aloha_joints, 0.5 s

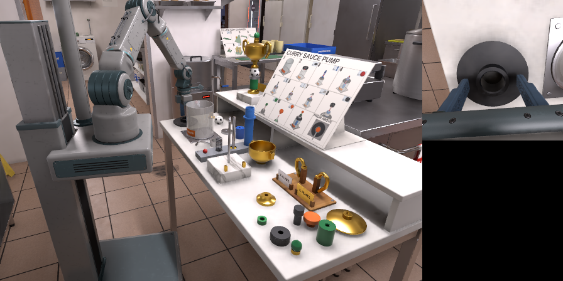R joints -72 48 -18 100 24 35 27, 333 448 40, 0 0 -100, 23 -97 0, 77. Torso joints 495. Base. Camera 212 -935 527, 17 90 -41, 98 -18 0
[-1.254, 0.846, -0.312, 1.753, 0.411, 0.607, 0.467, 0.70, 0.495, 0.000, 0.000, 0.000]

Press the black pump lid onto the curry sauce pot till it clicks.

[-1.245, 0.871, -0.299, 1.750, 0.420, 0.582, 0.461, 0.70, 0.495, 0.000, 0.000, 0.000]
